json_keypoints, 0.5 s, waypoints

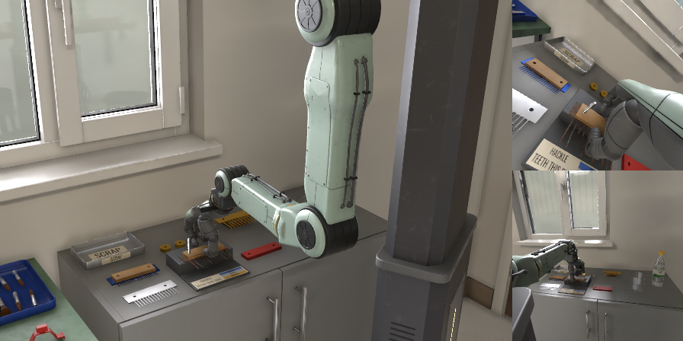R 485 -197 846, -2 1 -100, 89 -45 -2, 21, tips 22 28 129, 23 84 130, 8 52 89, -13 49 79. Base. Camera -319 1050 1653, 43 -83 -36, -88 -47 2
{"arm": {"points": [487.6, -198.5, 966.1, 466.9, -188.2, 846.7, 502.9, -206.7, 845.7], "thumb": [21.8, 28.3, 129.2], "index": [22.7, 83.8, 130.4], "middle": [8.2, 52.1, 89.4], "ring": [-13.4, 48.7, 79.4]}, "base": [0.0, 0.0, 0.000]}

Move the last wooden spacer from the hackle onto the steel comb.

{"arm": {"points": [487.6, -198.2, 962.6, 470.1, -189.6, 843.0, 499.9, -204.8, 842.2], "thumb": [21.8, 33.3, 128.2], "index": [22.7, 78.9, 130.3], "middle": [8.2, 52.1, 89.5], "ring": [-13.4, 48.7, 79.5]}, "base": [0.1, 0.0, 0.001]}
